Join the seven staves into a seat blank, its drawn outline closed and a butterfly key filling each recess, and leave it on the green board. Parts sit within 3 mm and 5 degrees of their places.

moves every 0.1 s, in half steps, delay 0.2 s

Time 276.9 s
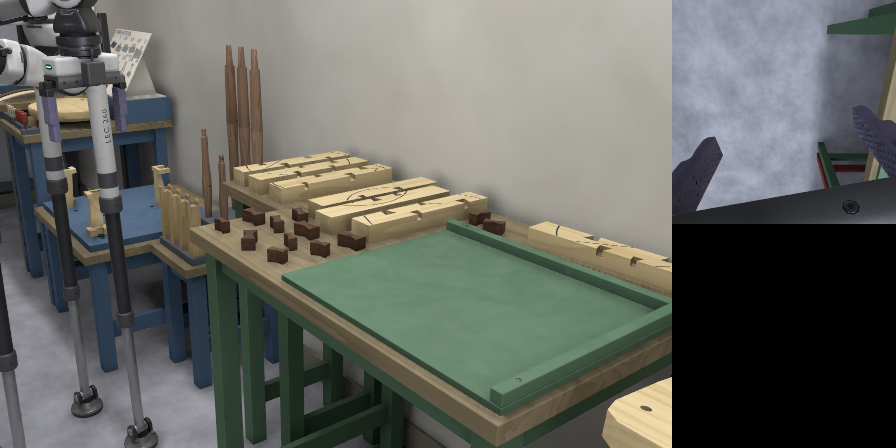C518 R392560533500600499566501575110e306522550

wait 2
B502498503
B503495506
B505492508
B507489511
B508487514
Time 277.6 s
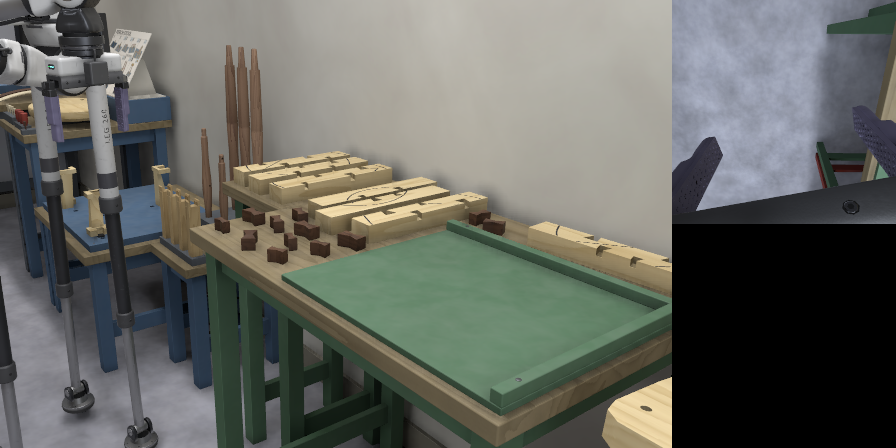C518 R394560532500600499565501576110e307522549

B510485516
B511483518
B513481521
B514478524
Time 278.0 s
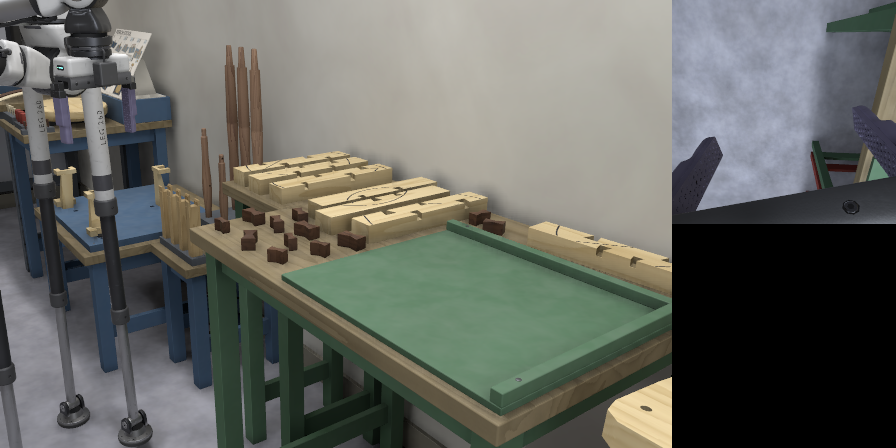C518 R398560529500600499561501579110e311522542

B516476526
B518474528
B519472530
B520470532
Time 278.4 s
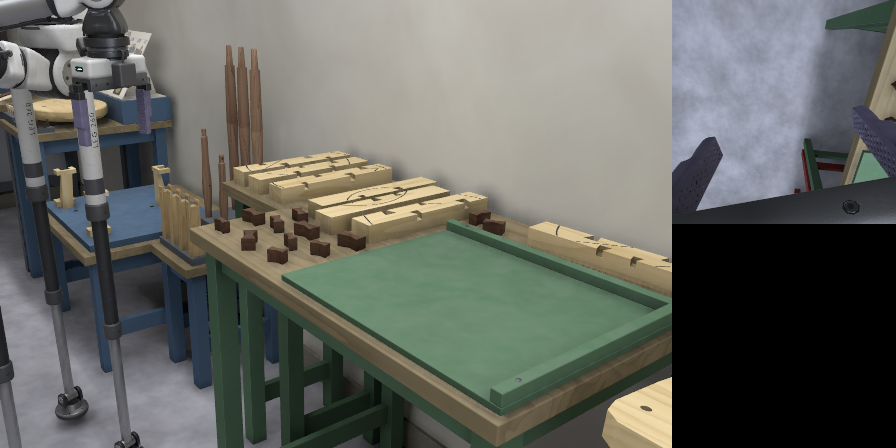C518 R407560525500600499555501583110e318522532

B521469534
B523467537
B524465539
B525464540
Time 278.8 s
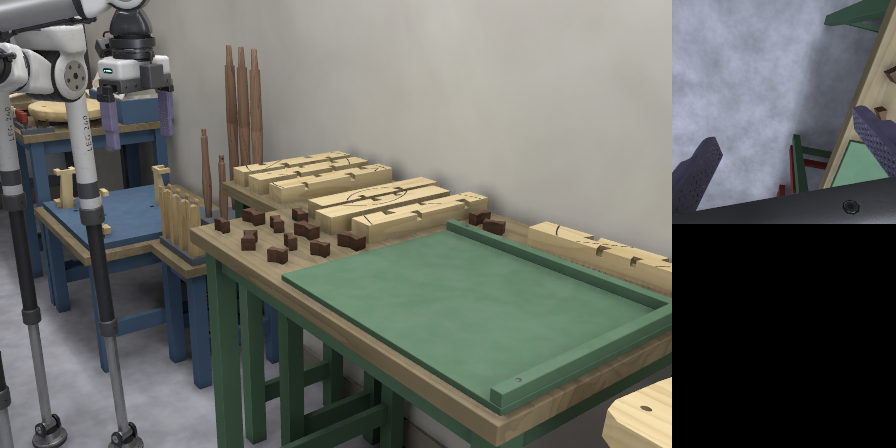C518 R419560520500600499547501588110e330522519

B526463541
B527461542
B527460544
B528459545
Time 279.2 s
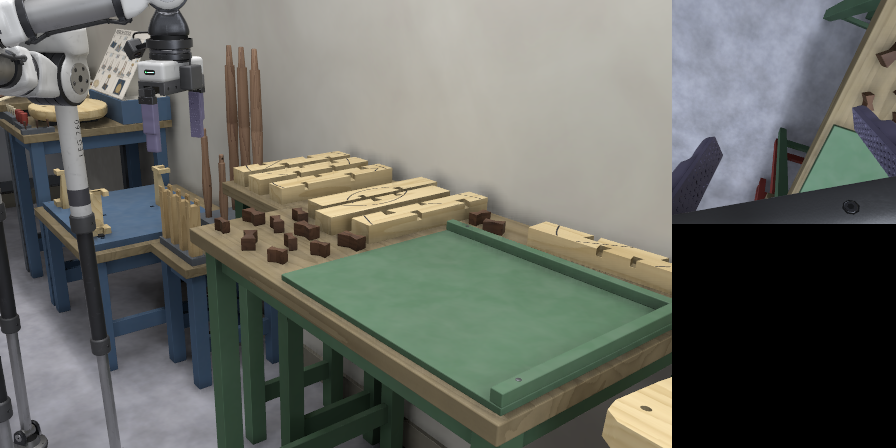C518 R435560517500600499535501594110e346522504

B529458546
B530457547
B530457547
B530457548
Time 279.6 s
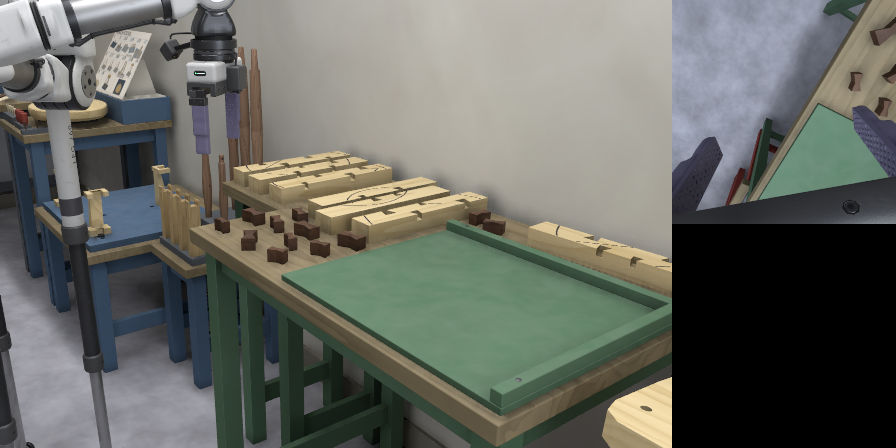C518 R453560515500600499522501598110e366522490

B531456548
B531456549
B531456549
B531456549
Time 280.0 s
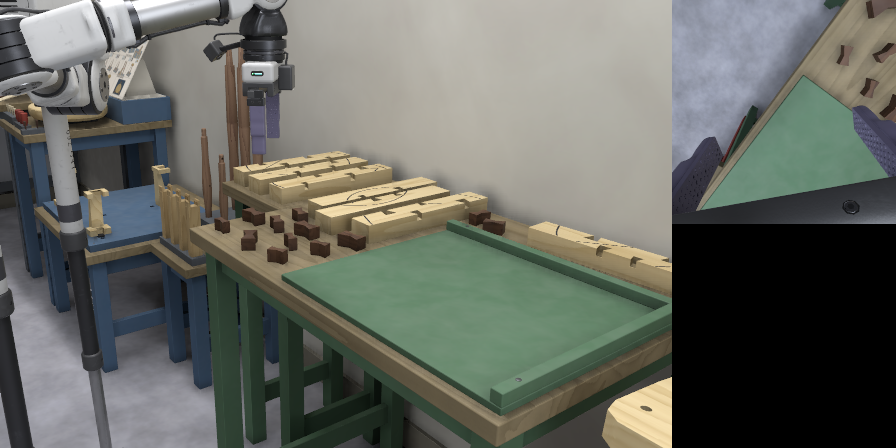C518 R472560515500600499507501600110e389522478

B531456548
B530456548
B530457548
B530457547
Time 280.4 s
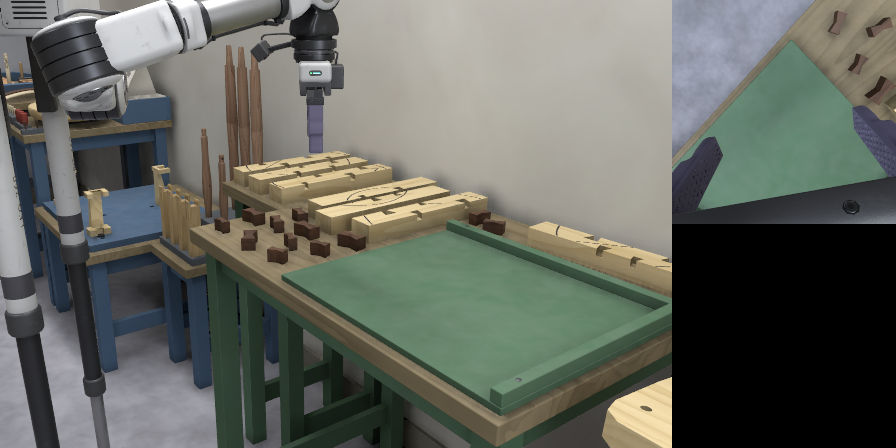C518 R491560518501600499492501600110e415522470

B529458546
B528459545
B528460544
B527461543
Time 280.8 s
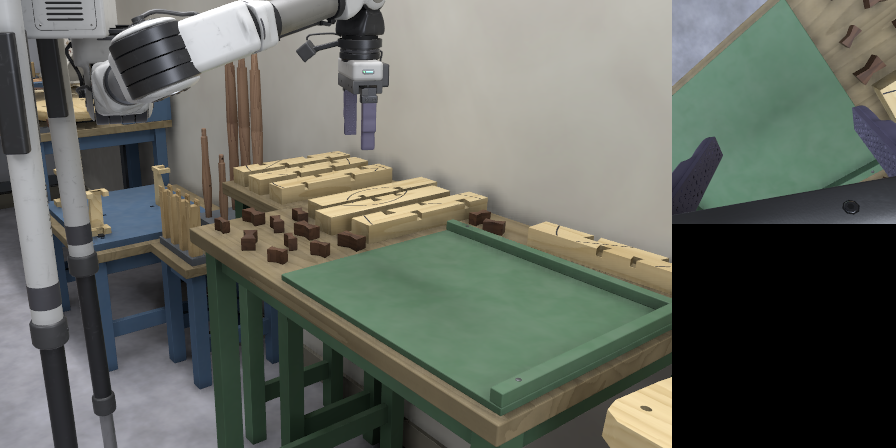C518 R508560524501600499478501598110e440522465

B526462542
B525464540
B524465538
B523467536
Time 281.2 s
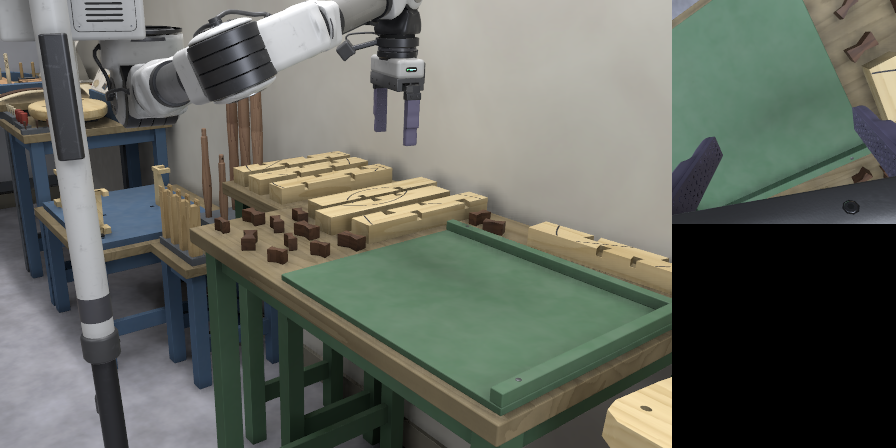C518 R523560532501600499466501594110e464522464

B522468535
B520470533
B519472531
B518474528
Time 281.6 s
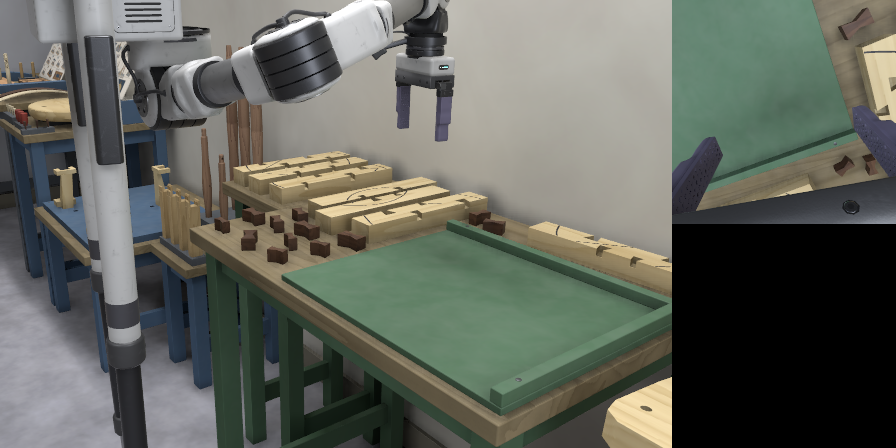C518 R535560540501600500455501590110e484522466

B516476526
B514478524
B513480522
B512482519
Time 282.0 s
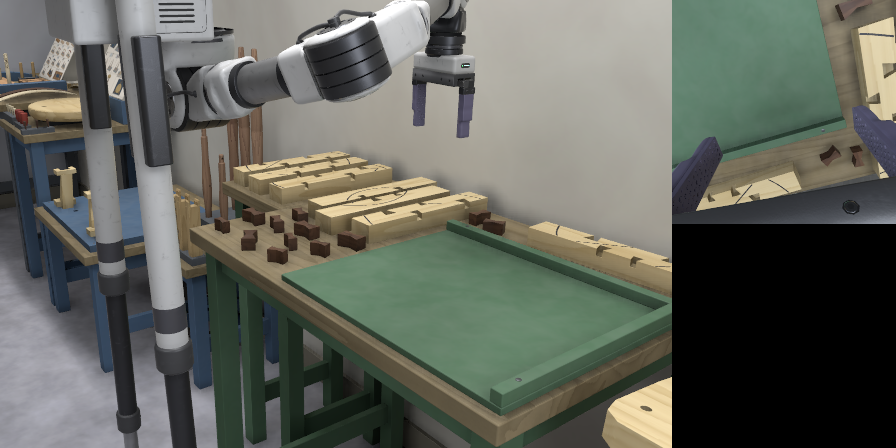C518 R544560547501600500448501585110e500522469

B510484517
B508487514
B507490511
B505492508
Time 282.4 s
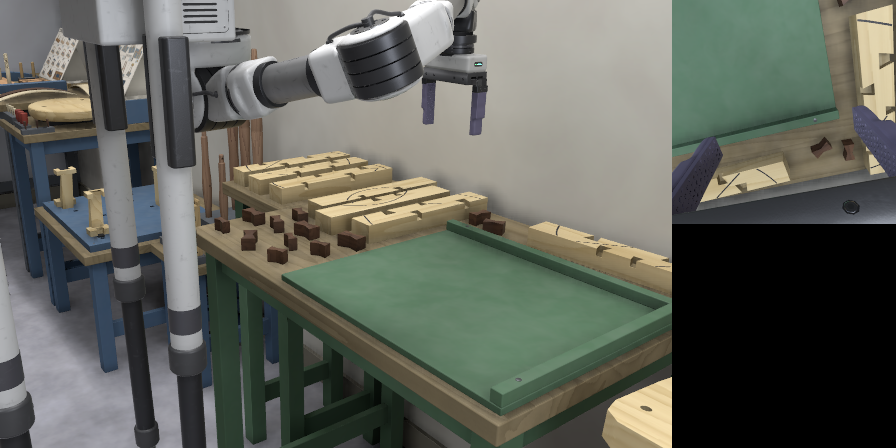C518 R549560551501600500443501582110e510522472

B504494506
B502497504
hold
hold
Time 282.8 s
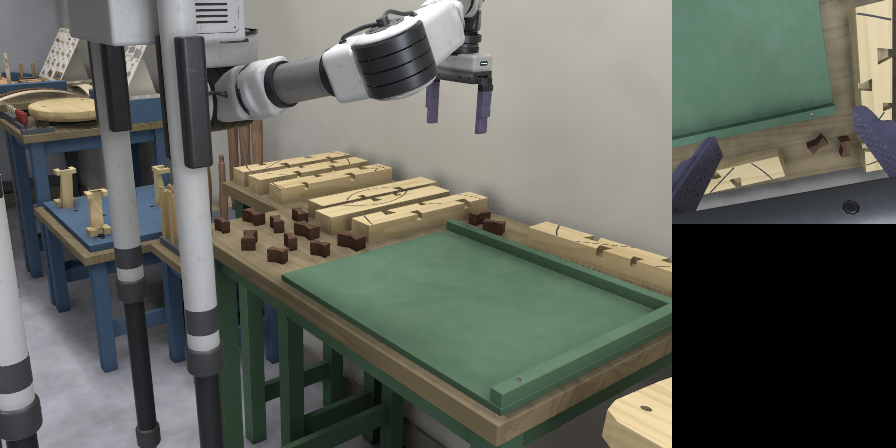C518 R551560554501600500441501581110e515522473

hold
hold
hold
hold
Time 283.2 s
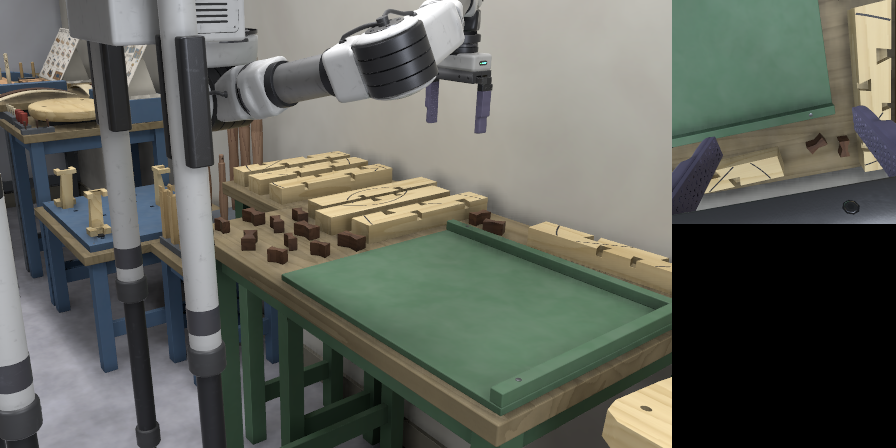C518 R551560554501600500441501581110e515522474

R494510513500520500500e493468504
R489520527500540500494e494456511
R483526536500558500500e502466518
R480532543500568500490e511478524
R481534547500574500500e514478528
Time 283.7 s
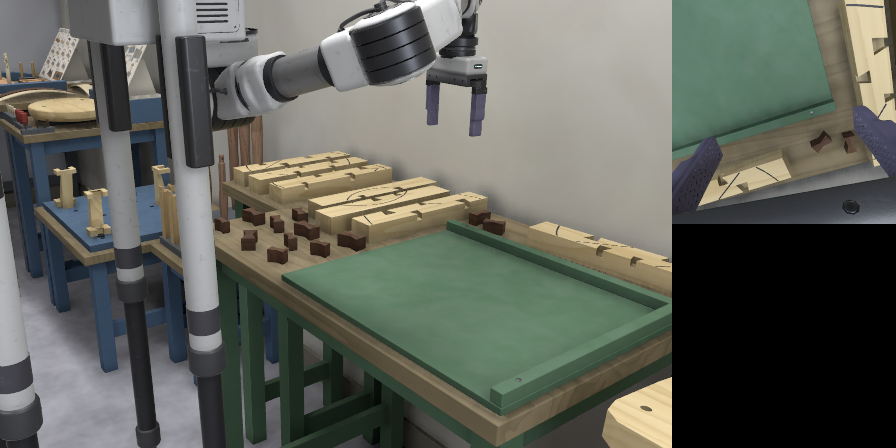C518 R550562557501600500454501589110e514517475

R481534547500574500492
R479534547500574500500e526510529
R481534547502574500496e531522531
R481536549502574500500
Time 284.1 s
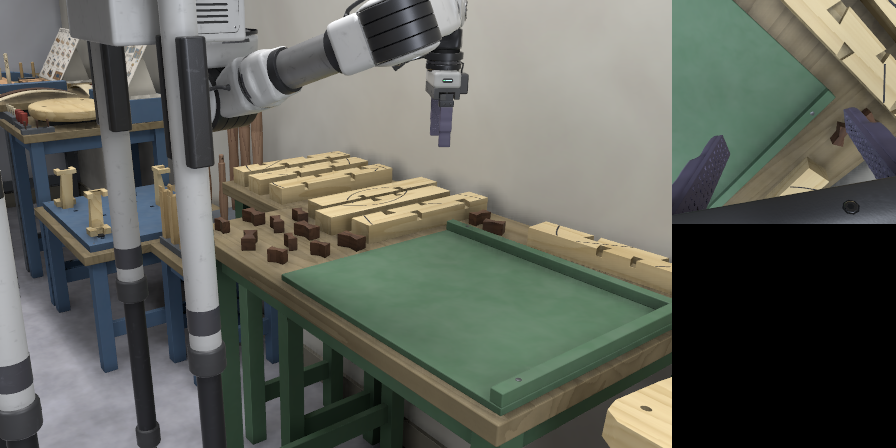C518 R546569566501600499506501600097e517512481

R479536547500574500496
R479534547500576500500e524504538
R481534547502576500496e528524537
R481534547502574500500e526520540
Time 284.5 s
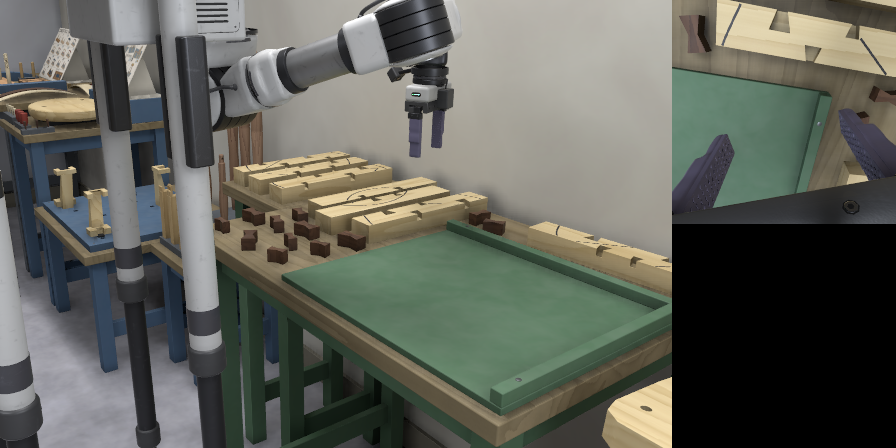C518 R541577577501600499558500581089e523513489

R481534547500574500496
R479534549500574500500
R481534547500574500497
R481534547500574500500
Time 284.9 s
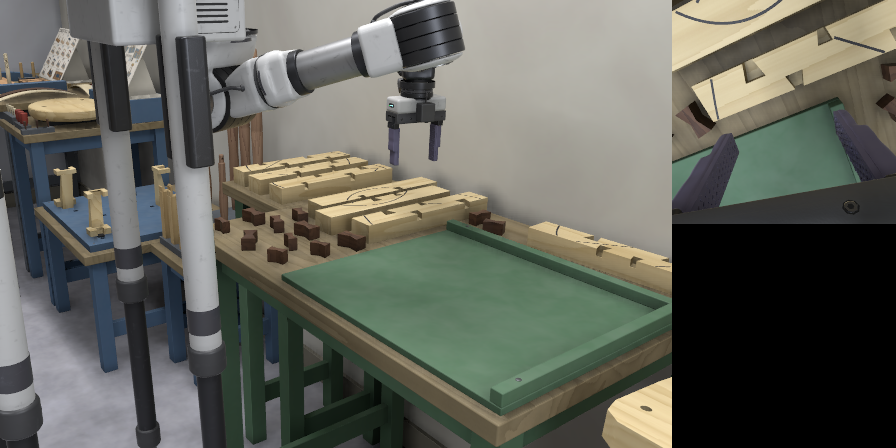C518 R537585587501600500593499537081e528516498

R481534547500576500496
R479534547500576500500
R481534547500574500496
R481532547500572500500
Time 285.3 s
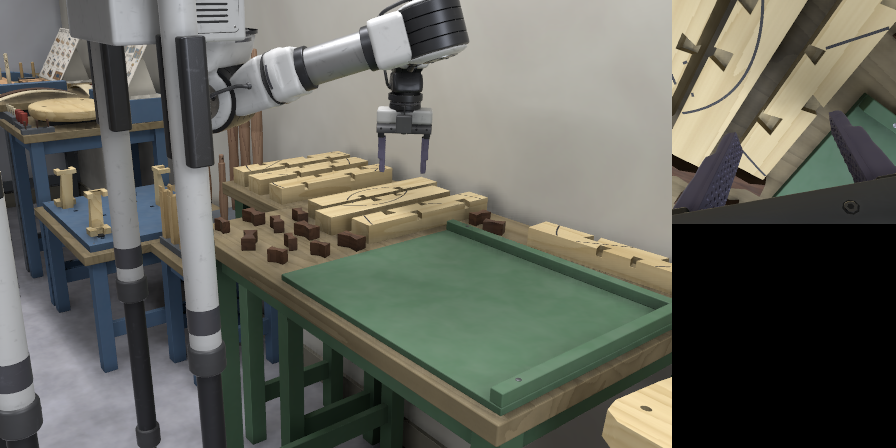C518 R532592598500600500598499481074e532514510

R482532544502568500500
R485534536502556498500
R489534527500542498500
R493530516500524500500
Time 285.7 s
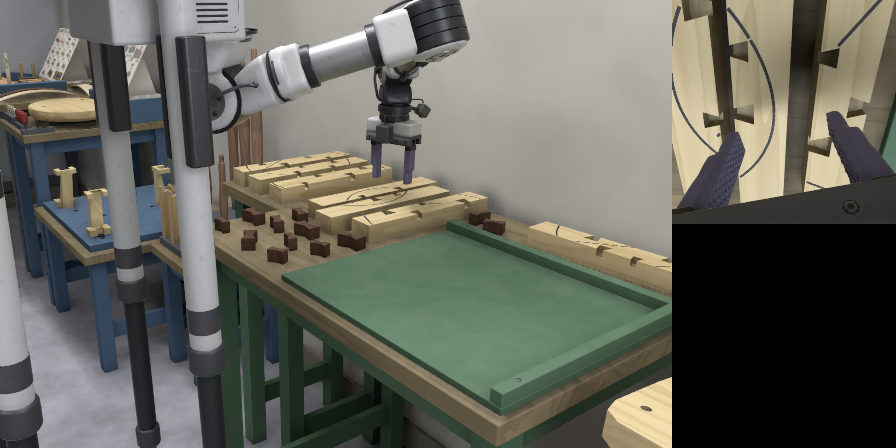C518 R528600608500600500574500433070e534514522

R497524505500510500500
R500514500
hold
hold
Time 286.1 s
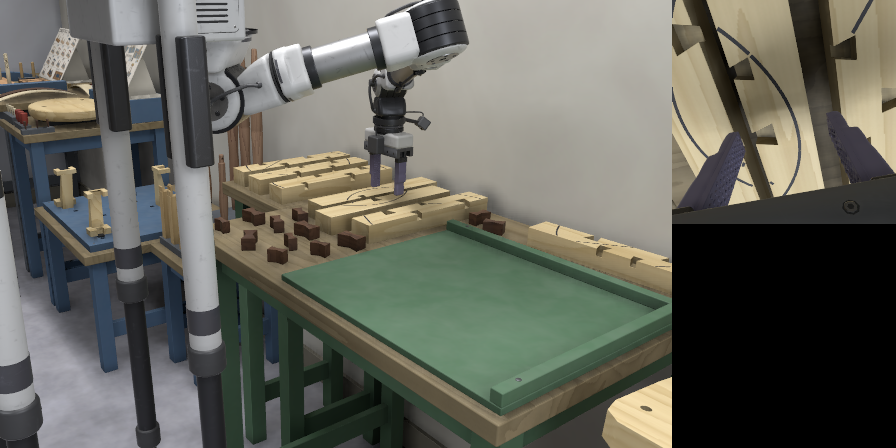C518 R526606612501600500558499419070e535517528

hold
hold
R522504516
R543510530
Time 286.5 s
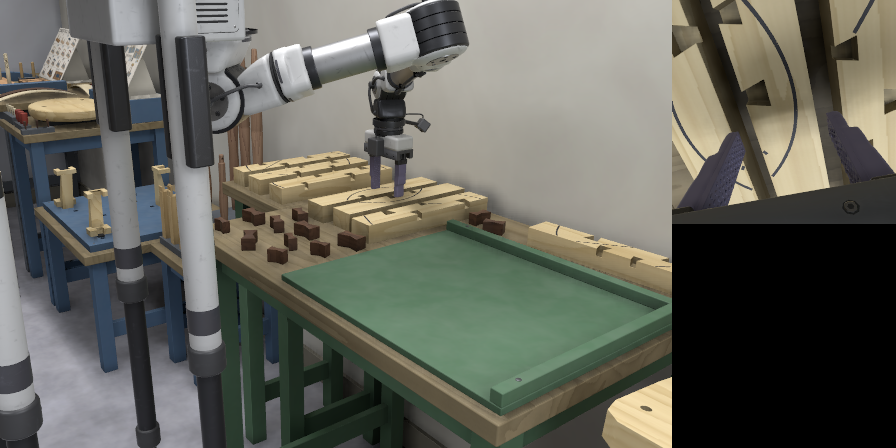C518 R526607612501600500558499419070e535517528

R543520530500498502500
R533526522
R519532513
R507534505502500498460
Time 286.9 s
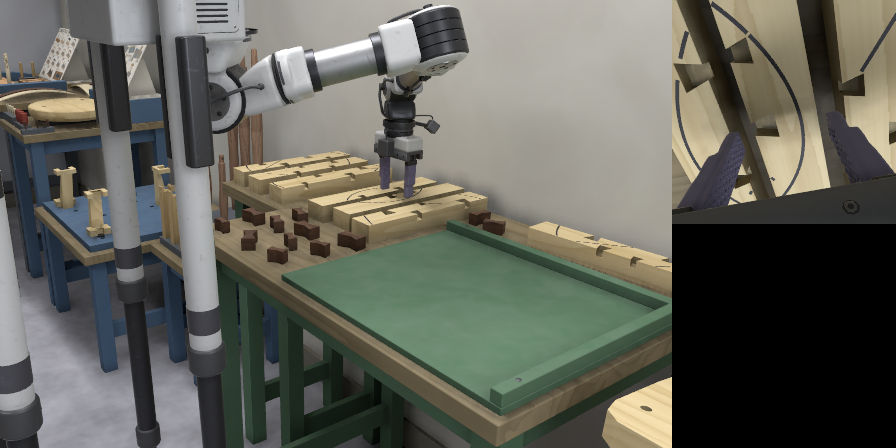C518 R533610617500600500559500419070e536522533

R500524502500500498460
R500508500500500500460
hold
R500500498500500500460
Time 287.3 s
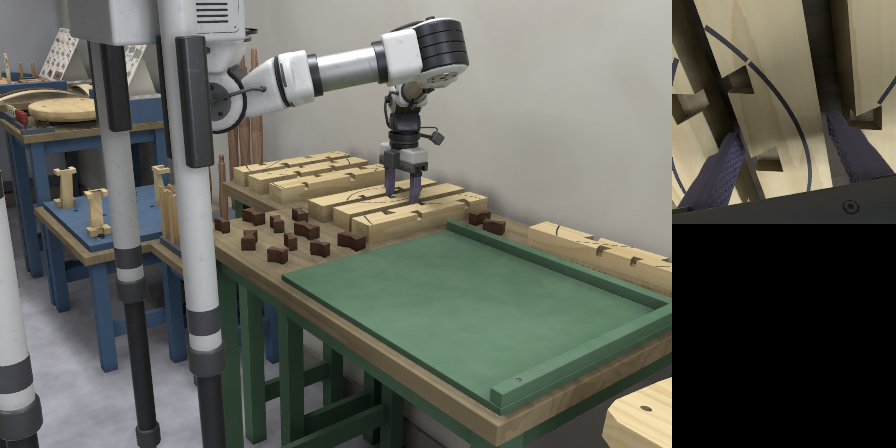C518 R535616618501600500559499419070e537524534

R500500500500500500490
R500494500500500500490
R500468500500500500490
R501434496
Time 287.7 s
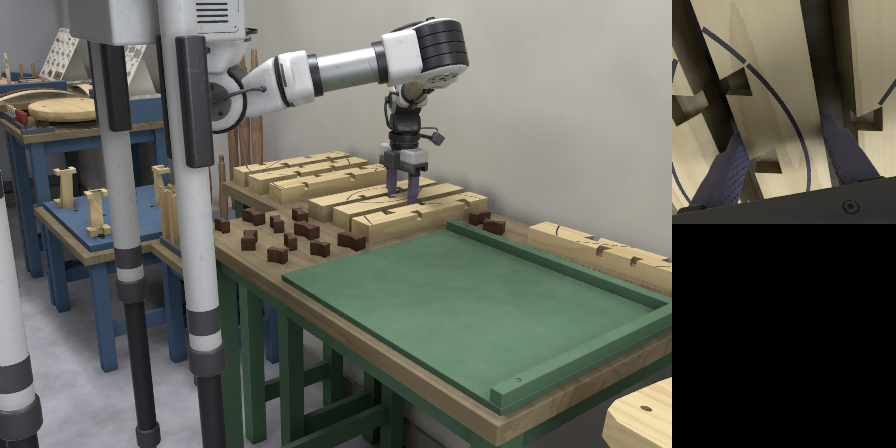C518 R535616618500600500559500419058e537525534

R506412478e489458464
R512410457
R523444422
R532480394
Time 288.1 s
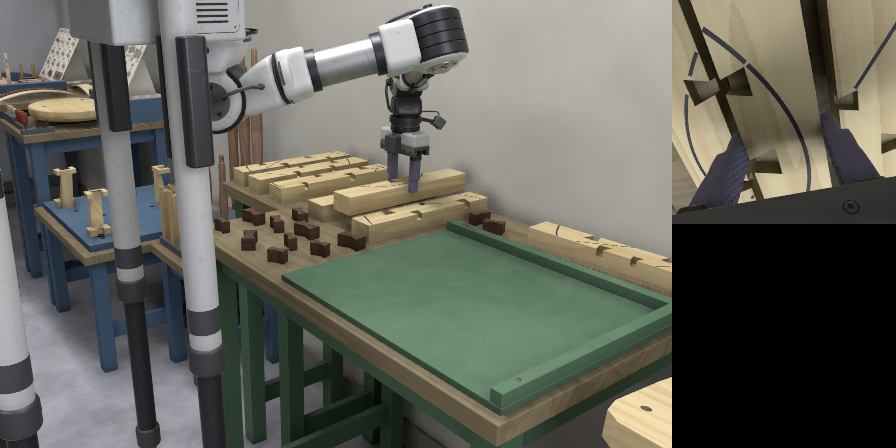C518 R536604616501600500559500419058e536518530

R534496383e481516383
R534498383e477532384
R534500383e464516393
R534500383
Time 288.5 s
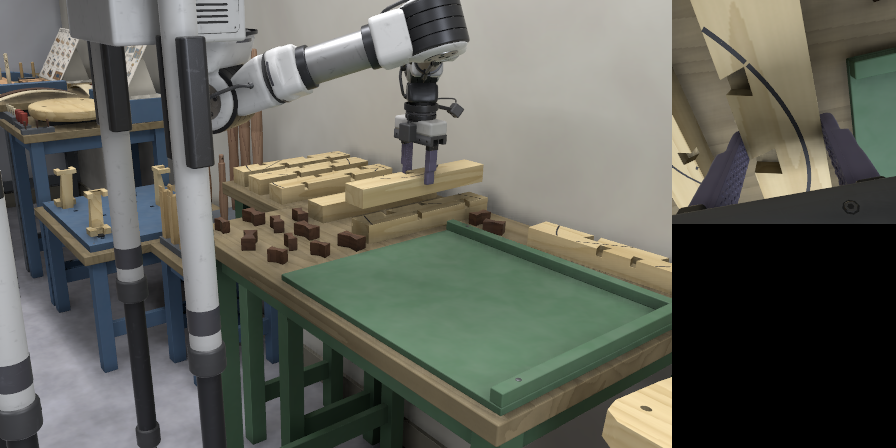C518 R542597596501600500559500419058e532515508

R534498383
R536498383
R536498383
R536498383
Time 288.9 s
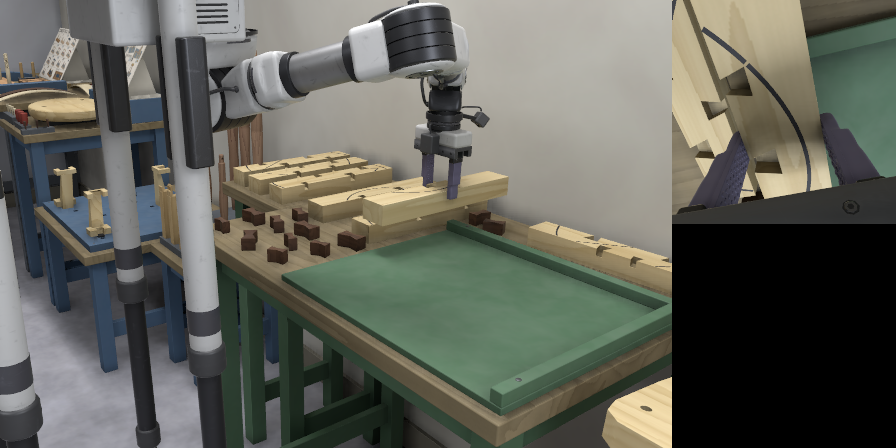C518 R550597570500600500559500419058e523517486

R534498383
R534498383
R536498383
R536498383
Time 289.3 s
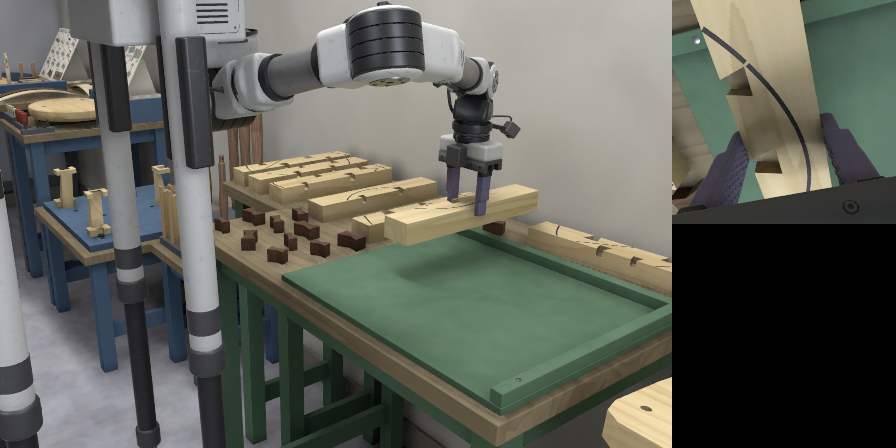C518 R558597544500600500559500419058e510518470

R536498383
R534498383502500498500
R534498383
R536498383
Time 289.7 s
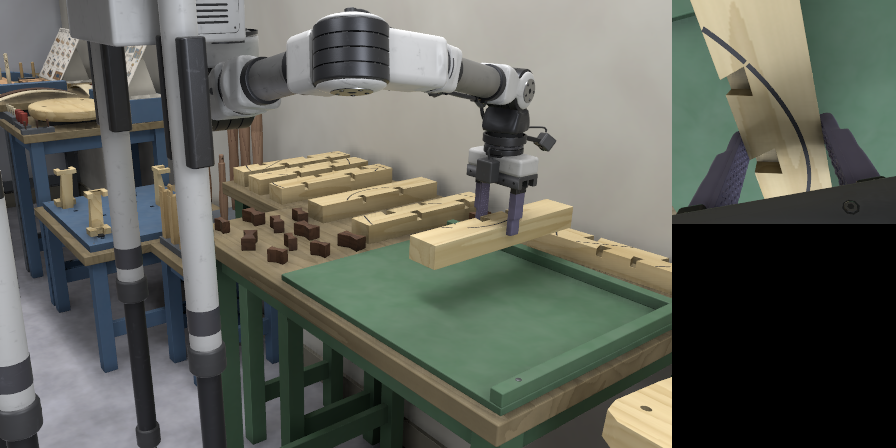C518 R566597518500600499559500419058e499520460

R536498385
R536500385
R535502387
R530508396
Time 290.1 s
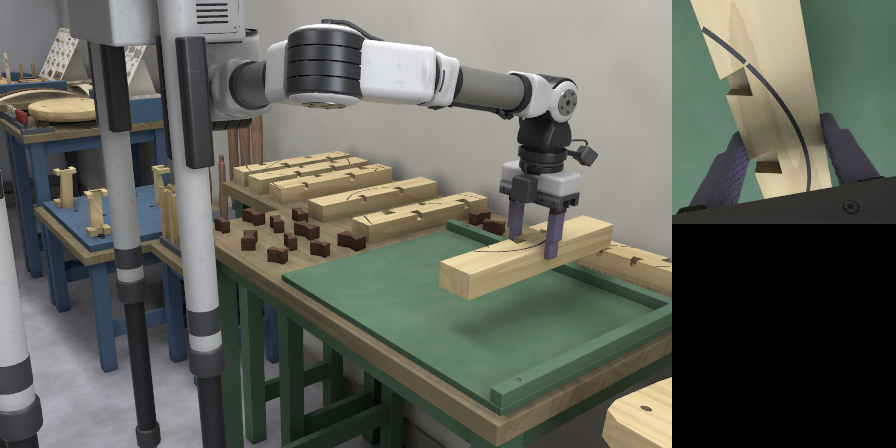C518 R574597492500600500559500420058e492523454

R522528428
R515546460
R507542484
R501528496
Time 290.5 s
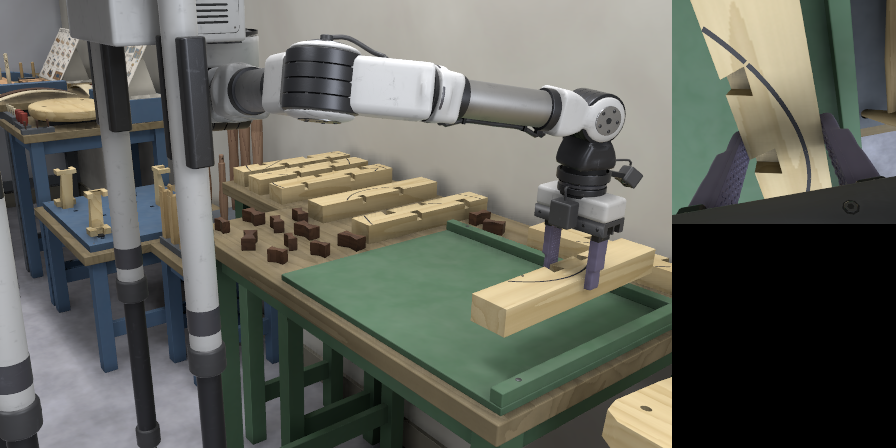C518 R580600470500600500559500419058e492528453

R498512502
hold
hold
hold
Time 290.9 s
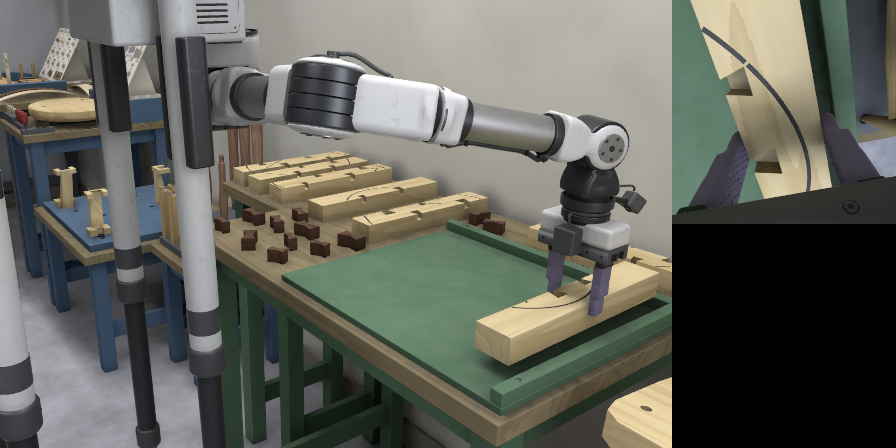C518 R581607468500600500559500419058e493532453

R509514492500502500500
R517530484498502500500
R518528486
R515514493
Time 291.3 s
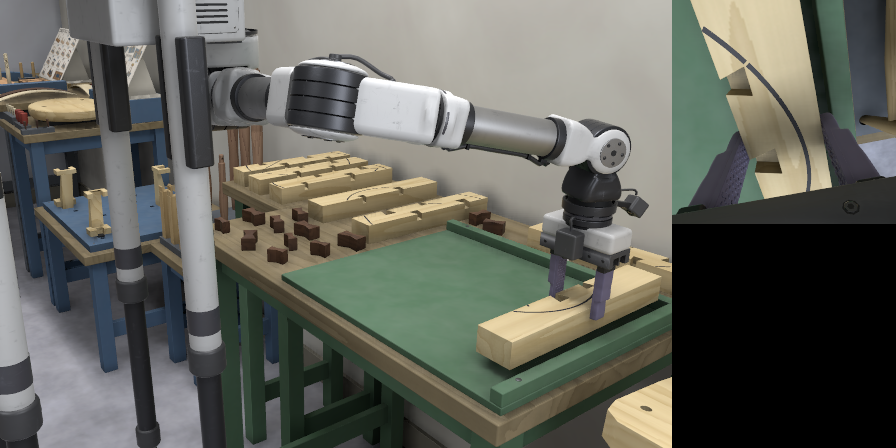C518 R582611467500600499558499419058e495534454

R513504495
R512500498
hold
hold
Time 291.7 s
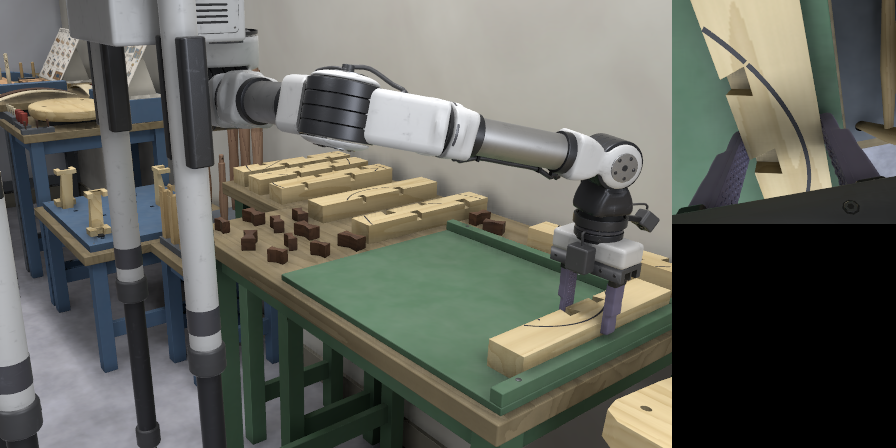C518 R585613466499600499559500419058e497535455

R508500498500500498510
hold
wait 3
R500502500
R498498500
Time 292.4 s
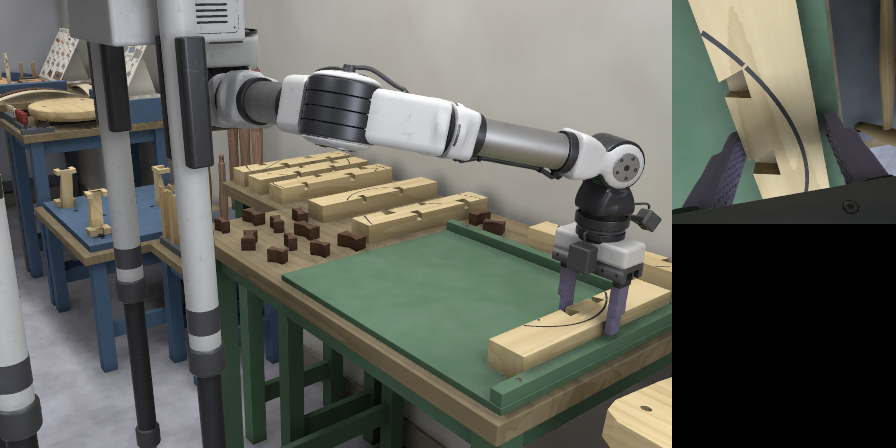C518 R586613465500600499559499419068e498536456

R498482500
R501462504500504500500
R513452526500516500500
R529454553500532500500
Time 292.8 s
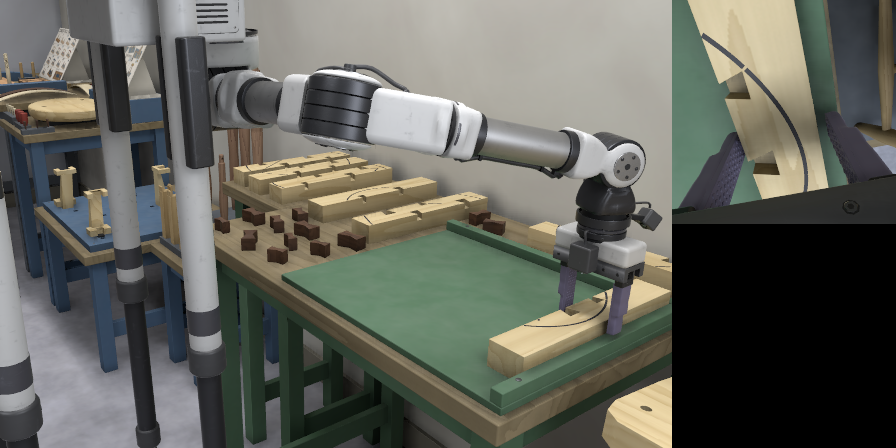C518 R586611465500600499559499419068e498535456

R545472581500548502500
R554492599500560500500
R558500609500566500500
R558500607500566500500
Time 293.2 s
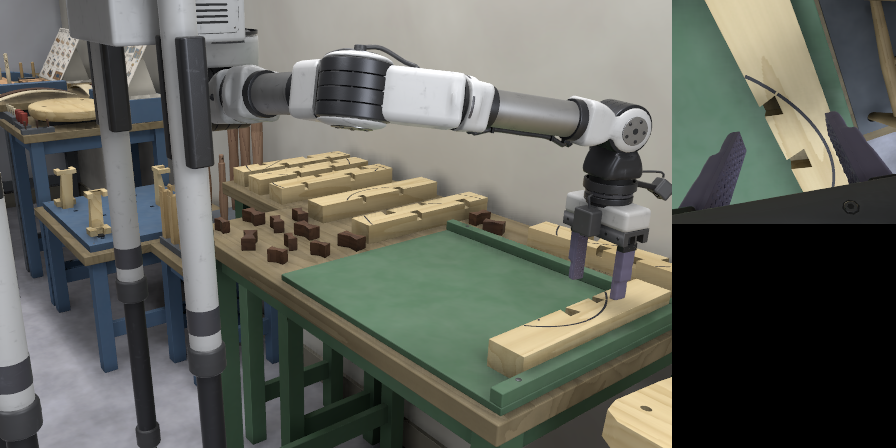C518 R592602476500600499539499408068e504530461

R558500607500566500500
R560500608500566500500
R560500608500566500500
R558502607500566500500
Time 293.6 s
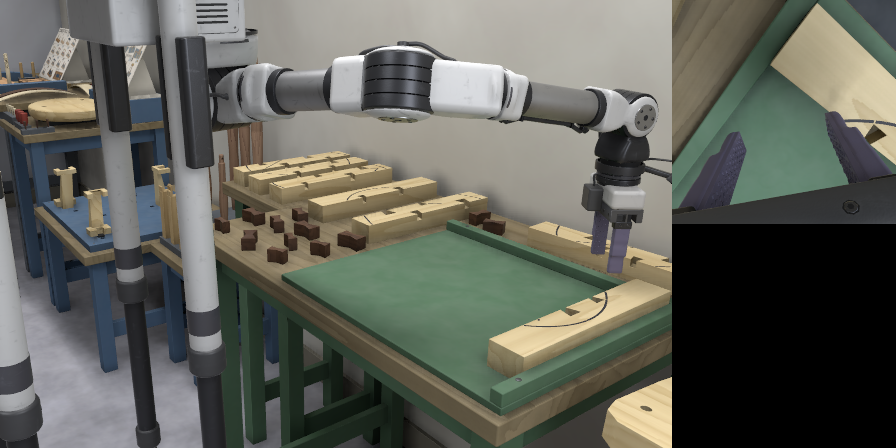C518 R604602500500600499490499401068e518530475

R556502605500564500500
R554502599500560498500
R545506581500548498500
R532514559500536500500
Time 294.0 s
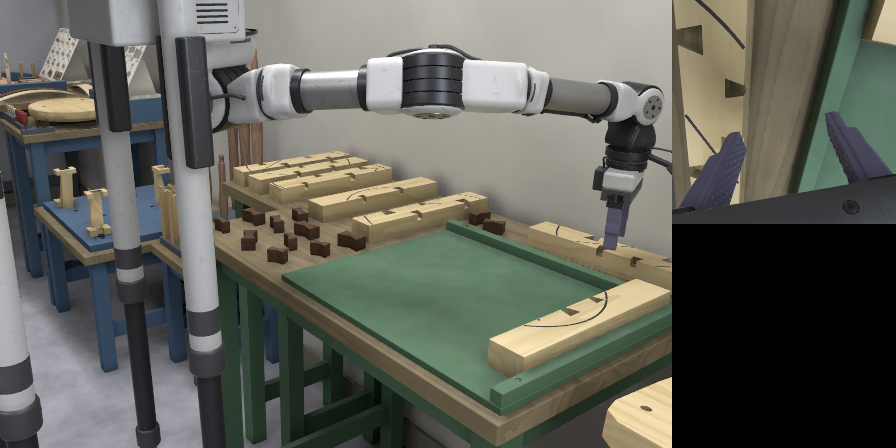C518 R617603524499600500443499418068e532533497

R519520533500522500500
R509522513500508498500
R504514501500502498500
hold
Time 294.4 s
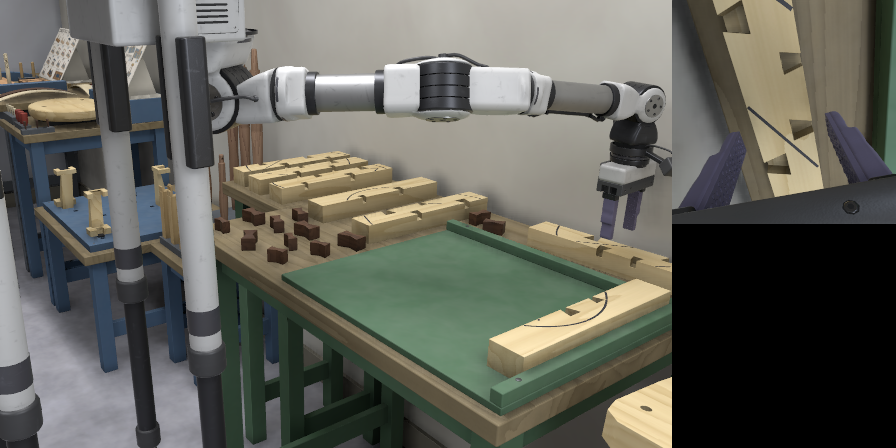C518 R624606538500600500422499437068e537539515

hold
hold
R498518500
R496538501498498500500
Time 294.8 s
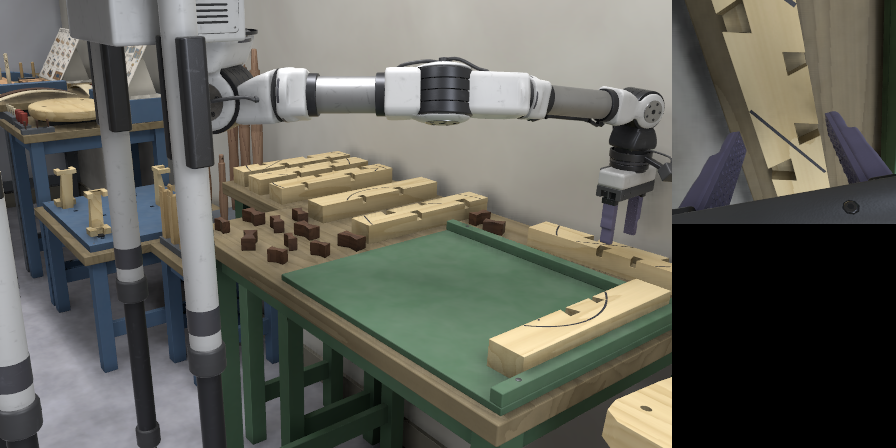C518 R624607538500600499422500438068e537539515

R498544498
R500536500500500500460
R500520500500500500460
R500506500500500500460
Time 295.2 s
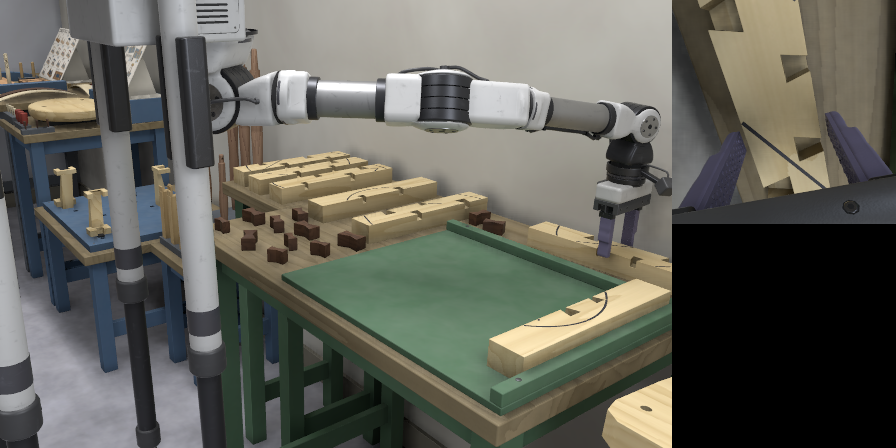C518 R624614537500600499422499437068e537542515

hold
hold
hold
hold
R500500500500500500460
